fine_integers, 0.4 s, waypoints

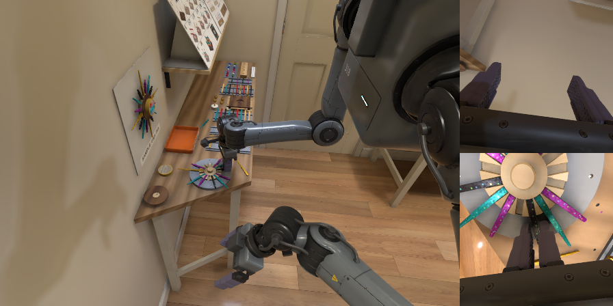R 368 -252 28, 0 0 -100, 37 -93 0, 13. L 330 210 156, 56 0 -83, 0 100 0, 94. Base. Camera 305 520 794, 5 -74 -67, -100 -9 3
36831,-25177,2759,-30821,-5979,-33,1281,33025,21021,15603,-2,25445,43,9400,0,0,0

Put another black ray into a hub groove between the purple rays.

37020,-27168,5759,-30851,-6106,43,1281,33007,21038,15621,-2,25445,38,9400,14,55,0
